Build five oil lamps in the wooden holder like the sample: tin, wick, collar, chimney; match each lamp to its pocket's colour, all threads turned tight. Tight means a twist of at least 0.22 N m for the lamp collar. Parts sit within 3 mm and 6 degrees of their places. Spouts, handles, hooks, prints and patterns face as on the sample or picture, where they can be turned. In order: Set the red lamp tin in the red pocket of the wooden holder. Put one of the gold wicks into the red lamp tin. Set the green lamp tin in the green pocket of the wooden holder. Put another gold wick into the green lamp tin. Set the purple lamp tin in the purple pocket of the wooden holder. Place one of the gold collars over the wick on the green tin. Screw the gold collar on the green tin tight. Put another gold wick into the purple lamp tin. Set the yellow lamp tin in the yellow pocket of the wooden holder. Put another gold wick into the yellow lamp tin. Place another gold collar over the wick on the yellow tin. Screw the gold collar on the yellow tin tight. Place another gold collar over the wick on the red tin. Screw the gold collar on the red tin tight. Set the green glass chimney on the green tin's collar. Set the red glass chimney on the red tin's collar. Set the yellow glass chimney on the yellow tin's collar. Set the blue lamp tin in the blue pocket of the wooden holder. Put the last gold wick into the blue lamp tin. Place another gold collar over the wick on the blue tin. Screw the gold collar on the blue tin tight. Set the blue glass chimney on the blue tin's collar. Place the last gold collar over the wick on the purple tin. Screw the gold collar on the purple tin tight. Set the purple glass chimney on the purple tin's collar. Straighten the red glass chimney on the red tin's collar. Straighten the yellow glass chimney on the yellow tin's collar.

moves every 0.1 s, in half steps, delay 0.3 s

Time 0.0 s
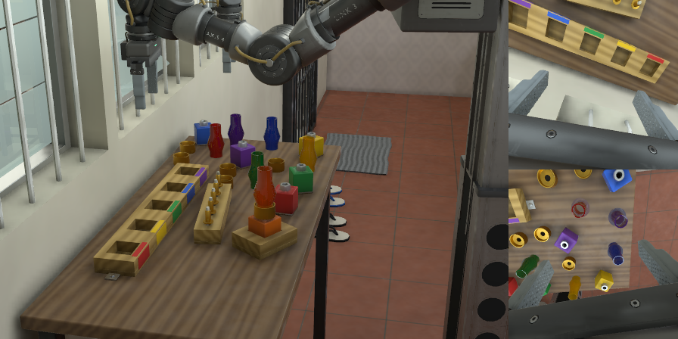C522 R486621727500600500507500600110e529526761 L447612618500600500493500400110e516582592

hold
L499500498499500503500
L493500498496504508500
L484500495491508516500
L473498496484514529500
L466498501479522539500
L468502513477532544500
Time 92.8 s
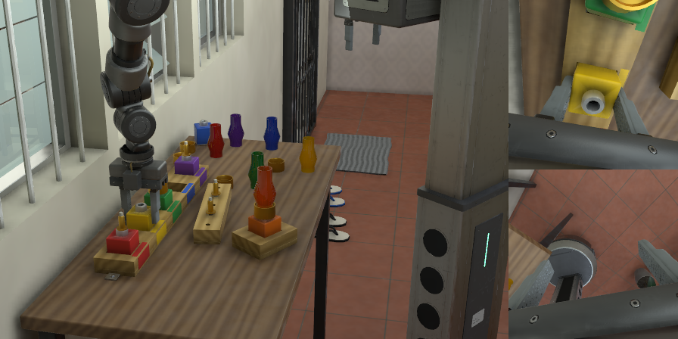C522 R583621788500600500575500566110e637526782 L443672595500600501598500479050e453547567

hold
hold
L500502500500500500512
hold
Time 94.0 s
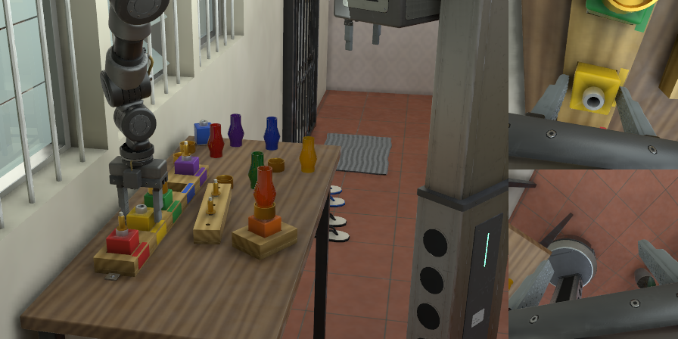C522 R583621788500600500575500566110e637526782 L443669595500600501598500479062e453546566

L565450521500480500500
L586474530501472498500
L597494535499466497470
L600508537498464499500e485522535
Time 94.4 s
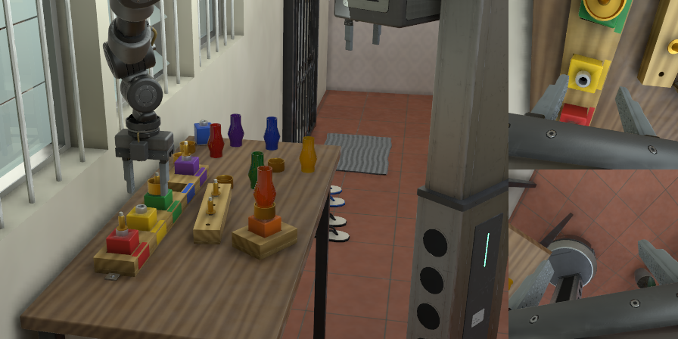C522 R583621788500600500575500566110e637526782 L449654597499600501599501484062e455538558

L595518534498466499500e483532547
L582528528501466498500e487538547
L564534521501470498500
L535530511500480500500
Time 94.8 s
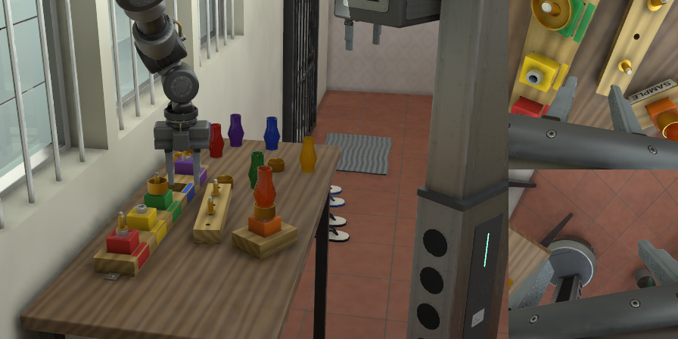C522 R583621788500600500575500566110e637526782 L466653603500600500600500504042e454540560

L515522505500488500500
hold
hold
hold
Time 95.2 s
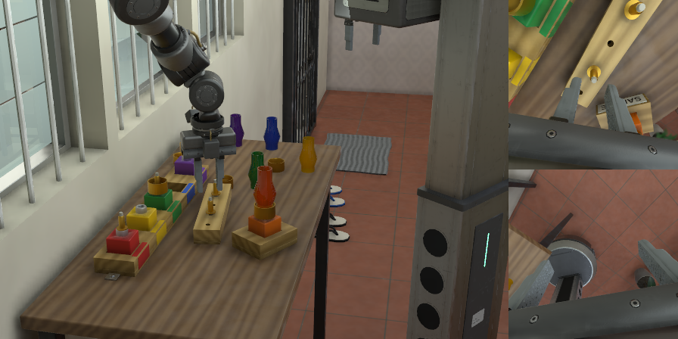C522 R583621788500600500575500566110e637526782 L479660608500600500597500525032e452547568

L498510499
L498520499
L498528499
L499532502
L500534500
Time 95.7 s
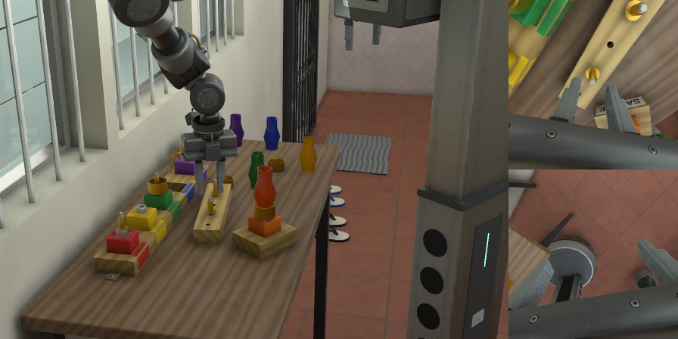C522 R583621788500600500575500566110e637526782 L479661608500600500596500526032e452548569

L500532500
L500522500
L500514500500500500475
L500508500
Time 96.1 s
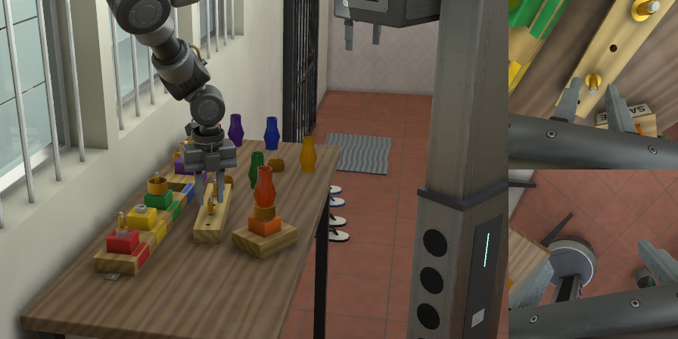C522 R583621788500600500575500566110e637526782 L479667608500600500596500526032e453552571

L500506500
hold
hold
hold
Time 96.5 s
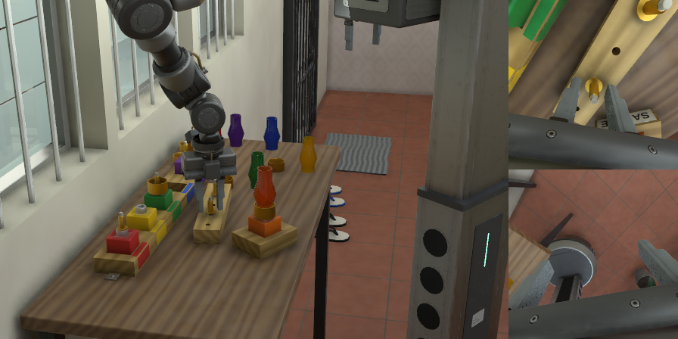C522 R583621788500600500575500566110e637526782 L479671608500600500596500526032e453554572

hold
L500500500500500500496
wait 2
L500486500
L500470500
L500442500
L496424498
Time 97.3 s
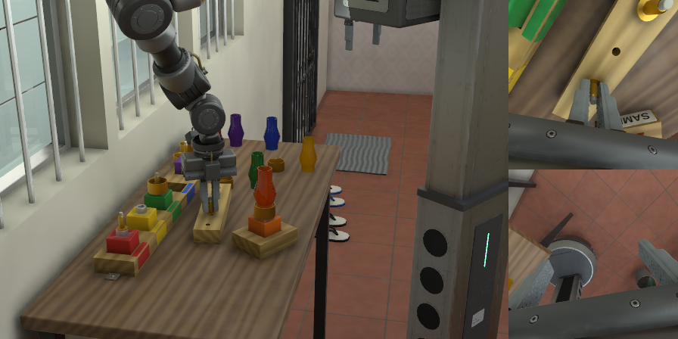C522 R583621788500600500575500566110e637526782 L479671608500600500596500526011e453554573

L479422492
L459434484
L432454475
L415474469
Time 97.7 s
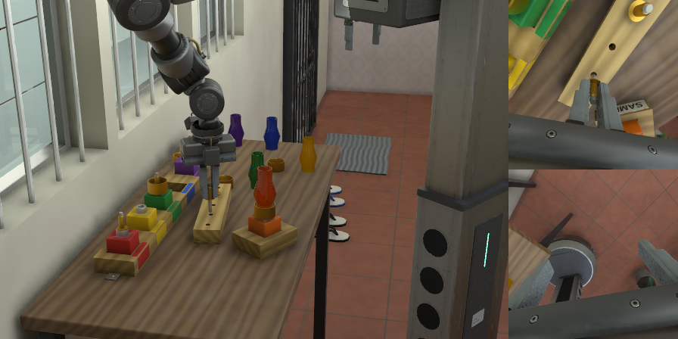C522 R583621788500600500575500566110e637526782 L479661608500600501596500526011e453548568

L405488466499500502500
L403496465e507478481
L409500468
L419500473
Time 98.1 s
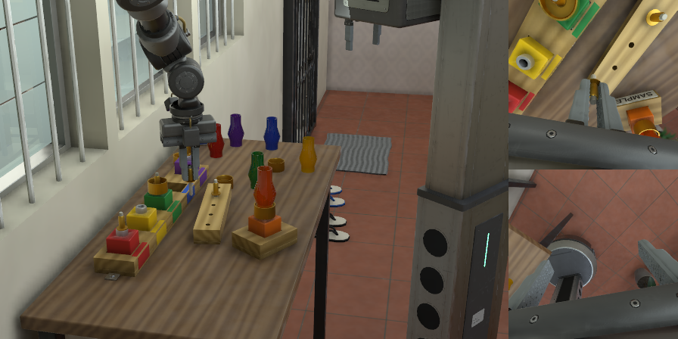C522 R583621788500600500575500566110e637526782 L467651603500600500596500526011e455539559

L445500479
L466500487
L485500495
L495500497
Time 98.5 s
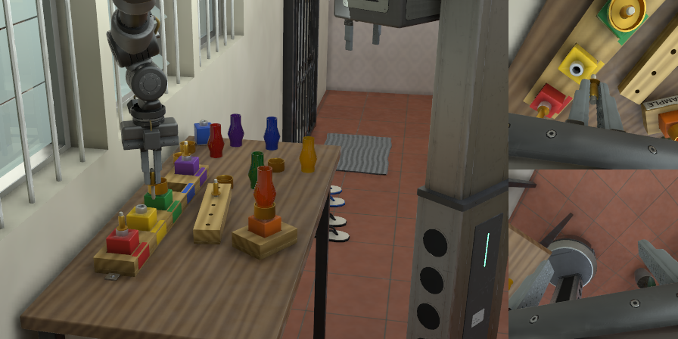C522 R583621788500600500575500566110e637526782 L448650597500600500596500526011e456535555

hold
hold
L500510500
L499520502498500499500
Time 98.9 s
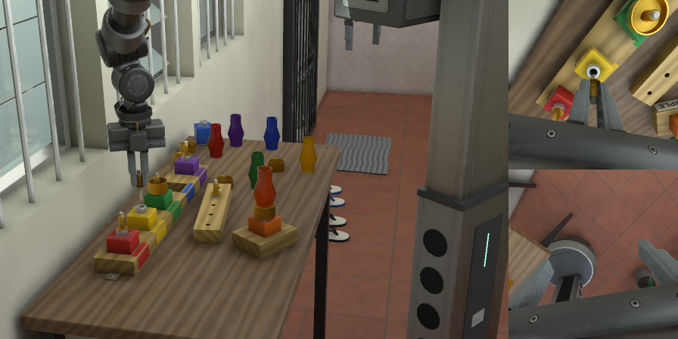C522 R583621788500600500575500566110e637526782 L444650595499600500596501526011e456535555

L499532502
L501538503
L502540501
L500536500
L501526498
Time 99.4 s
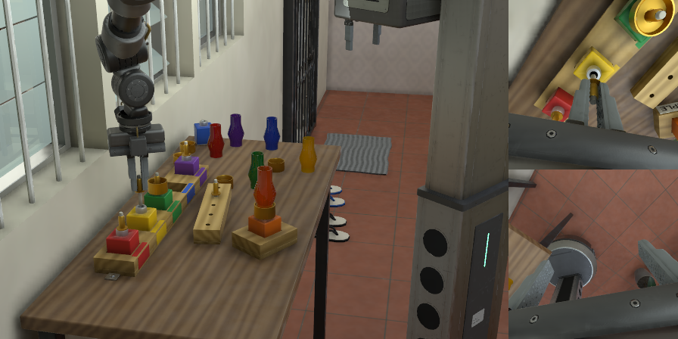C522 R583621788500600500575500566110e637526782 L443654595500600499596500526011e455537558

L501516498
hold
hold
hold
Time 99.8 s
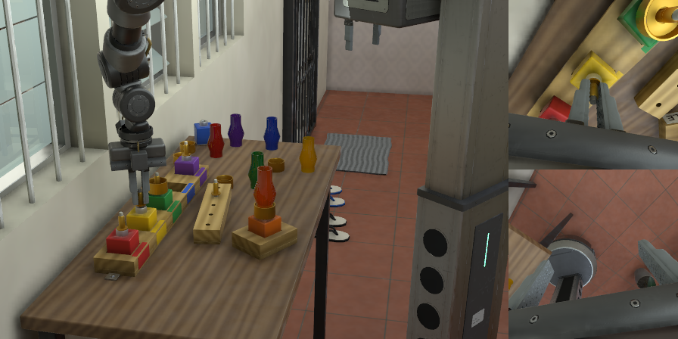C522 R583621788500600500575500566110e637526782 L443661595500600499596500526011e454541561

L500502500501500498515
hold
hold
hold
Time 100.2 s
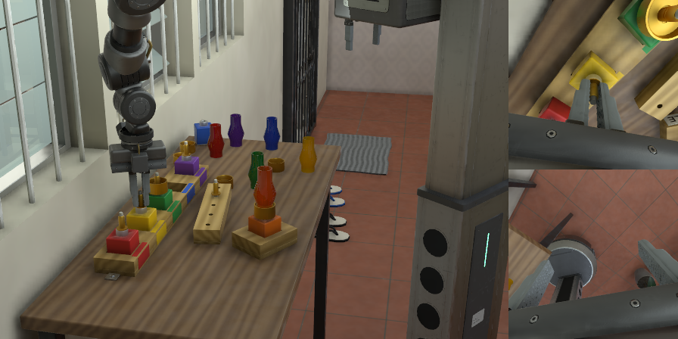C522 R583621788500600500575500566110e637526782 L444662595500600499597500526011e454541562

hold
hold
L500496500
L500482500499500502500
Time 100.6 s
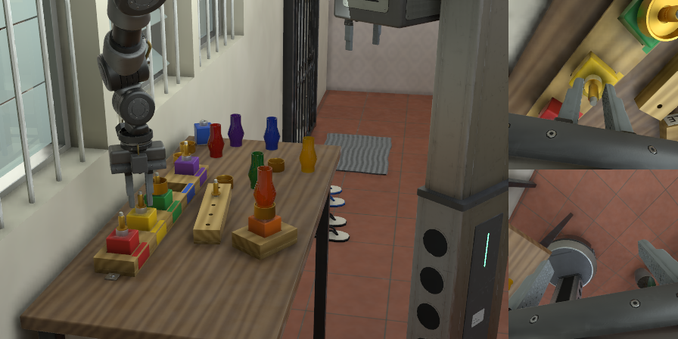C522 R583621788500600500575500566110e637526782 L443662595501600500597500526026e454542562

L500466500
L504446502
L507436508
L518444531500490500500
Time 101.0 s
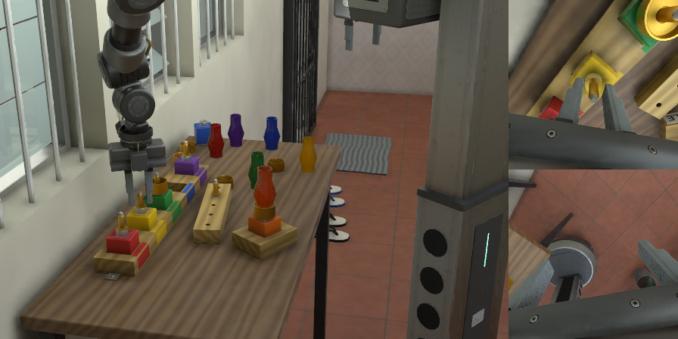C522 R583621788500600500575500566110e637526782 L443660595500600499597500526026e454541561

L534466557498480499500
L545488580498470499500e474510556
L552502593500464500534
L555510597500460500500
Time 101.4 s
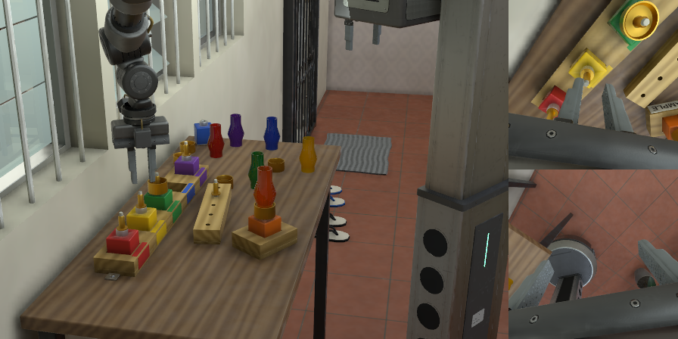C522 R583621788500600500575500566110e637526782 L445650598500600500596501529026e456536556

L555514595500458500500
L555516595500458500500
L555520592500458500500
L555522592500458500500e490536605
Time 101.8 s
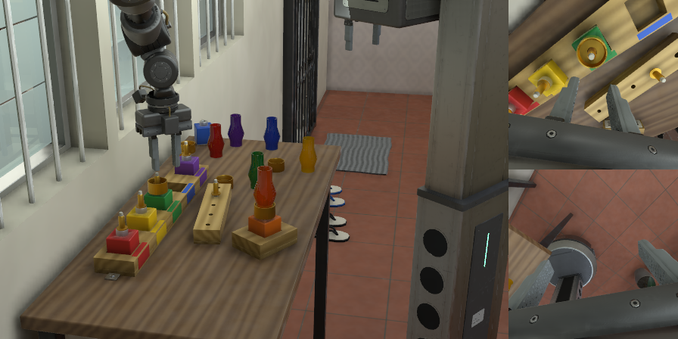C522 R583621788500600500575500566110e637526782 L456649618500600499585501553044e450539569

L554526594500458500500
L554528594500458500500
L555532592502458501500
L552538589502460501500
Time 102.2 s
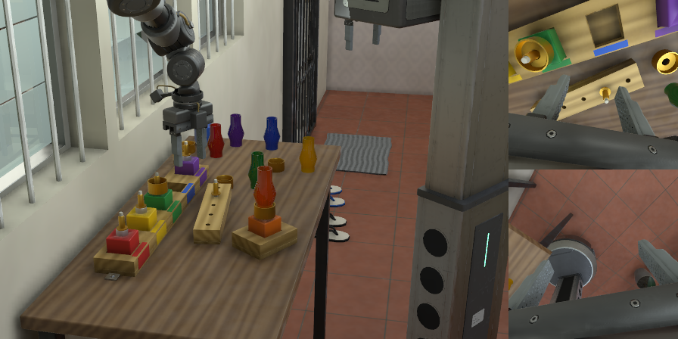C522 R583621788500600500575500566110e637526782 L468653637500600499565501576060e447547589

L548546582500460500500
L541554570500460500500
L533560555500460500500
L518552531502470501500
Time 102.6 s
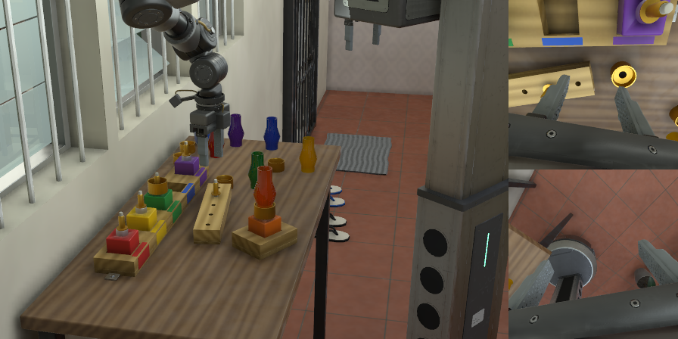C522 R583621788500600500575500566110e637526782 L478661655500600499541501591060e450557610

L508536515502482501500
L502518501502492501500
hold
L498500499
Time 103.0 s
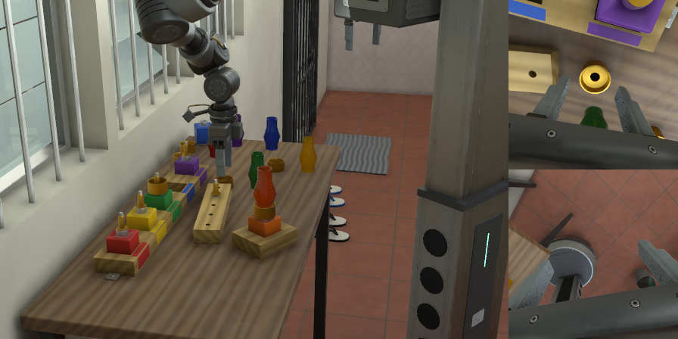C522 R583621788500600500575500566110e637526782 L484672665500600499518501598060e456567622

hold
hold
hold
L500508500
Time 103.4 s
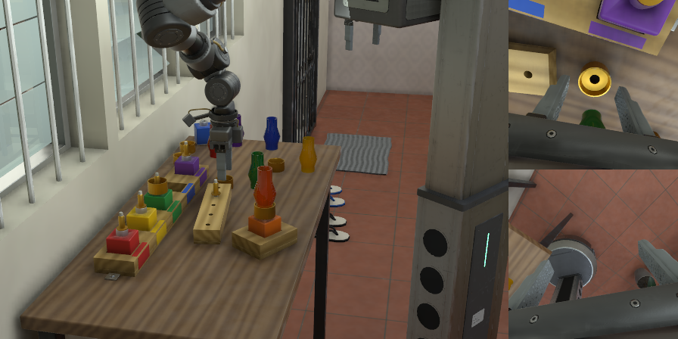C522 R583621788500600500575500566110e637526782 L484673665500600500516500599060e457569622

L499518502e505504507
L499528502
L499530502
L500526500
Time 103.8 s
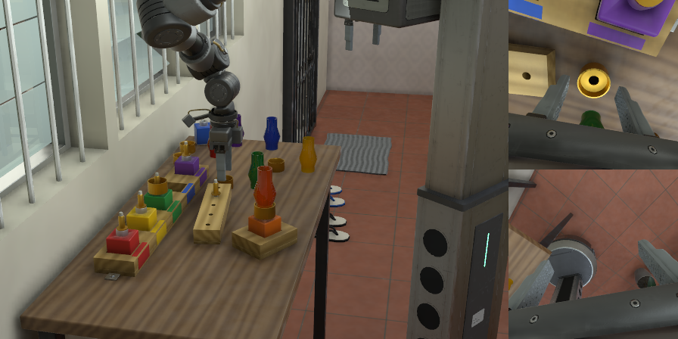C522 R583621788500600500575500566110e637526782 L484674665500600500516500599060e457569622

L501516498500500500477
L501508498
L500504500
hold
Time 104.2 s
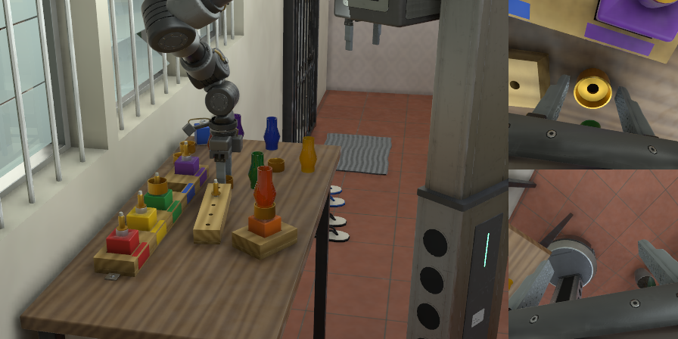C522 R583621788500600500575500566110e637526782 L484680666500600500516500599060e459572624

L500502500
hold
hold
L500502500500500500490
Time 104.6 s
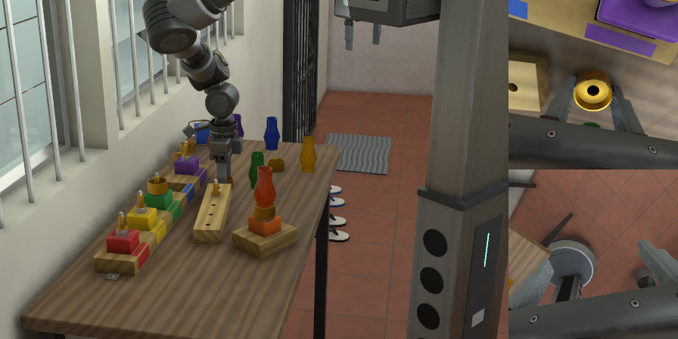C522 R583621788500600500575500566110e637526782 L484681666500600500516500599044e460572624

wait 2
L500486500
L499466497500498500500
L491434487500490500500
L483414471500480500500
L471414450500470500500
L463426430500462500500
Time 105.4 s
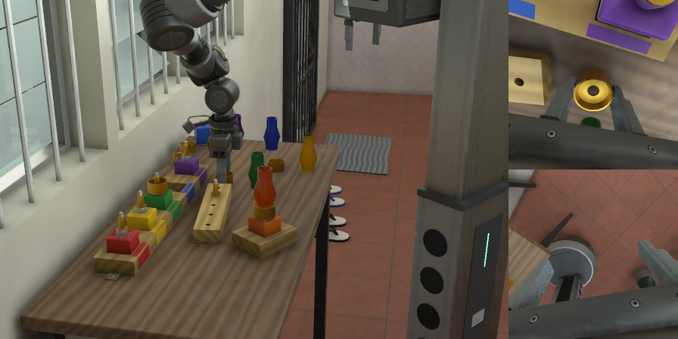C522 R583621788500600500575500566110e637526782 L484678666500600500515500599044e459571623

L453440416498458499500e467446405
L451452411499458497500e477450399
L448462407499460497500e487454393
L446470406500460500500e496458391
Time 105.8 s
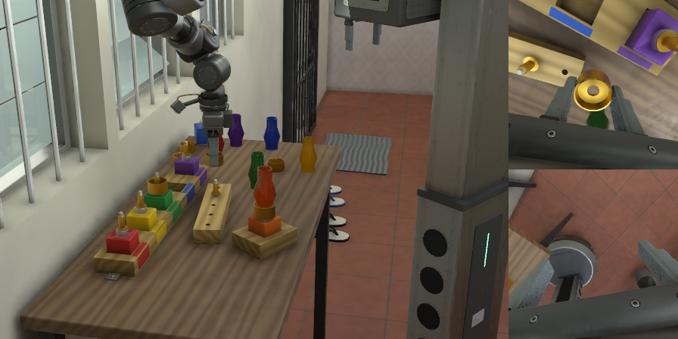C522 R583621788500600500575500566110e637526782 L477660654500600500492500600044e451561611

L445474403500458500500
L445478403500458500500
L446480402500460500500
L445482403500460500500
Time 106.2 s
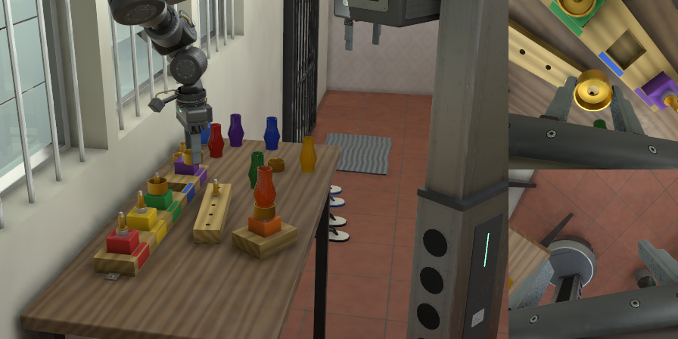C522 R583621788500600500575500566110e637526782 L466652635500600500464500593044e448551589

L445486401499458502500
L446490406499460502500
L450496408500460500500
L453502419500462500500
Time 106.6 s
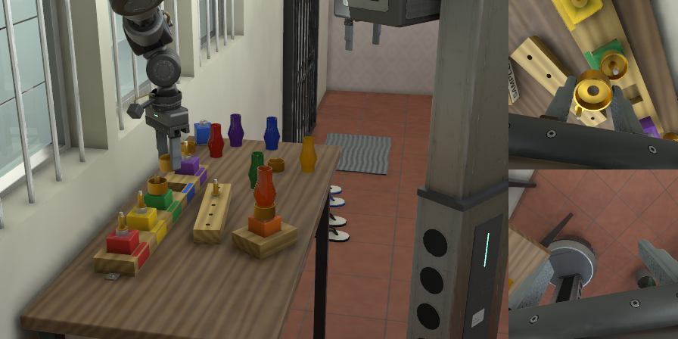C522 R583621788500600500575500566110e637526782 L455648616501600500438500579044e452543568

L467512441500470500500
L480516468500482500500
L493512487499492502500
hold
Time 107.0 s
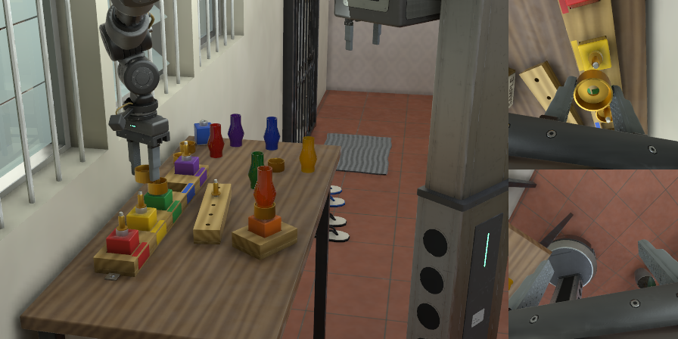C522 R583621788500600500575500566110e637526782 L445648598500600500419500559044e457537554

hold
hold
hold
L499508502501500498500
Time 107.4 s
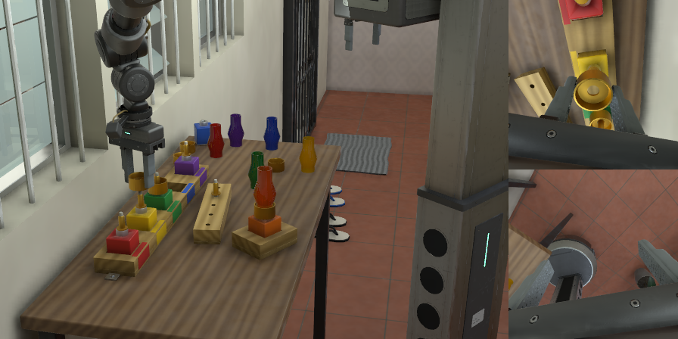C522 R583621788500600500575500566110e637526782 L444650595500600500416500554044e458537553

L498518504
L500534504
L501544503
L500546500
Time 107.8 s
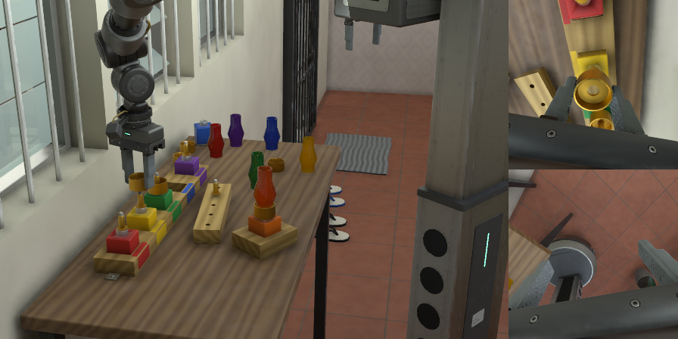C522 R583621788500600500575500566110e637526782 L444651595500600500416500554044e458537553

L501540498
L501528498
L503518499e493506514
L500508500e495502511
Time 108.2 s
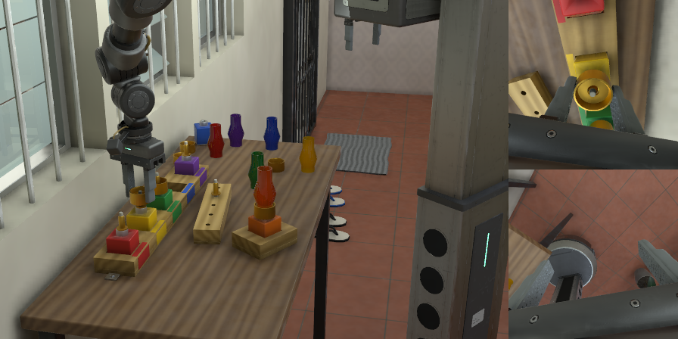C522 R583621788500600500575500566110e637526782 L444659596501600500416500554044e456542557

hold
hold
hold
hold
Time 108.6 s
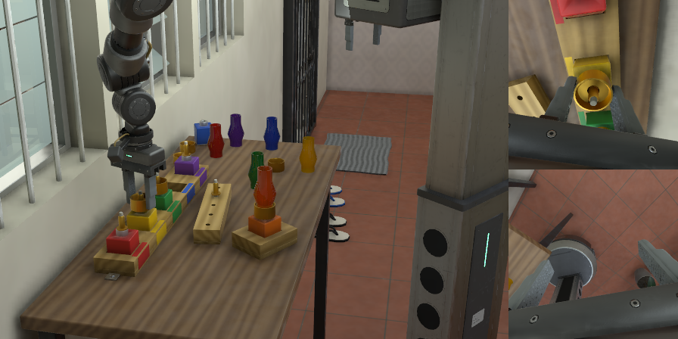C522 R583621788500600500575500566110e637526782 L444662595500600500416500554044e455544559

L500506500500540500500
L500506500500582500500
L500506500500604500500
L500506500500608500500
L500506500500608500500
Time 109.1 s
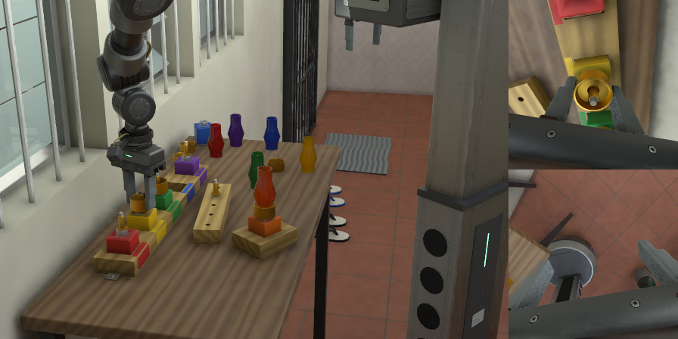C522 R583621788500600500575500566110e637526782 L444662595500600500421500561044e456544559

L500506500500608500500
L500506500500608500500
L500506500503608499500e495498511
L500506500503608499500
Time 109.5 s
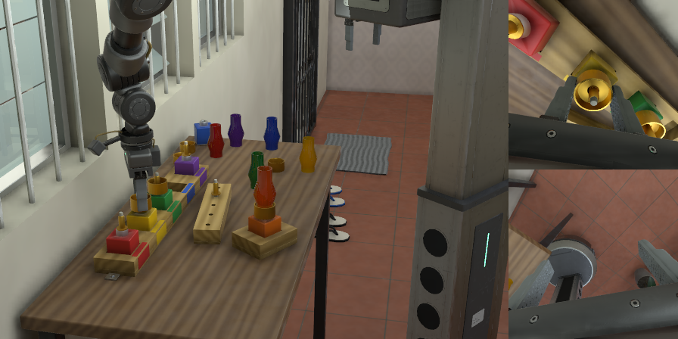C522 R583621788500600500575500566110e637526782 L444662595500600500483500599044e455543560

L500506500500608500500
L499506502501608498500
L499506502503608499500
L500506500503610499500
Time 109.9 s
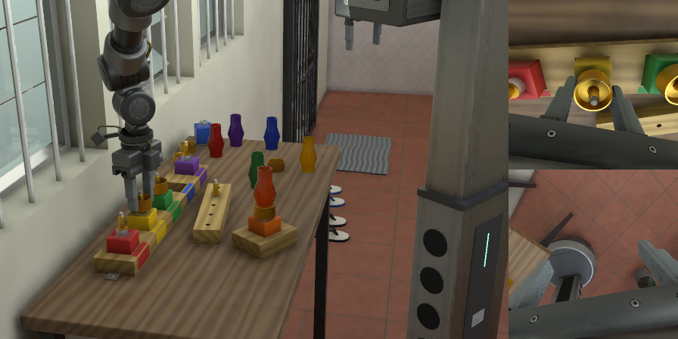C522 R583621788500600500575500566110e637526782 L444662595500600500554500584044e455542561

L499506502501608498500
L499506502501606498500e494498513
L499506502501608498500
L499506502501608498500
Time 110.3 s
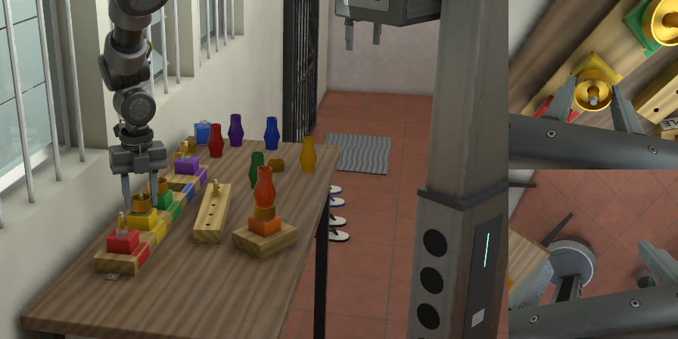C522 R583621788500600500575500566110e637526782 L444662595500600500597500524044e454542561

L499506502501594498512
L500506500501522498500
L502506501501442498500
L500502500500396500500e500502500
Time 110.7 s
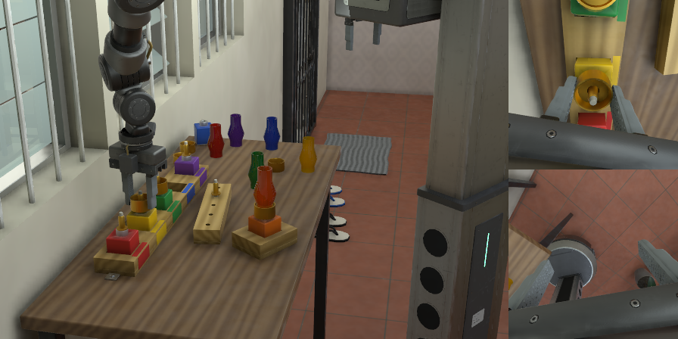C522 R583621788500600500575500566110e637526782 L444662595500600500588500452044e453541563

L500498500500386500500
L502498501500384500500
L503498499498384499500
L500500500498384499500
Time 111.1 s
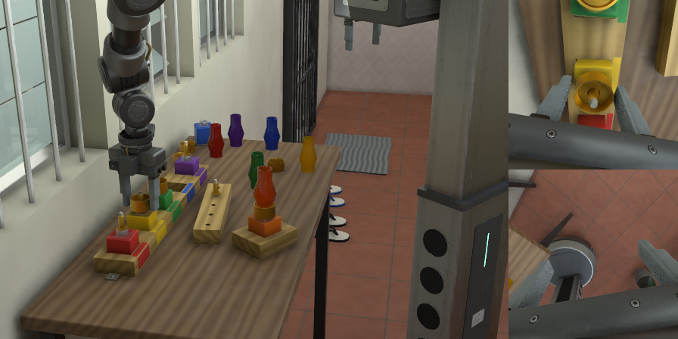C522 R583621788500600500575500566110e637526782 L443663595501600500595499470056e454542563

L498500499498384499500
L498500499500382500500
L500500500500386500500
L503500499498384499500e500500500
